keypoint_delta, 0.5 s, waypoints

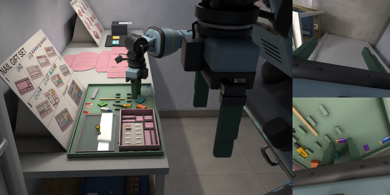R -32 518 1022, 0 100 0, 32 0 95, 31. L 91 203 326, 0 100 0, 5 0 -100, 110. Base. Camera 536, 1 46 89, 100 -2 0

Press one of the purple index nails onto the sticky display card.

R500500500503501509497501492 L500500500 B500500500
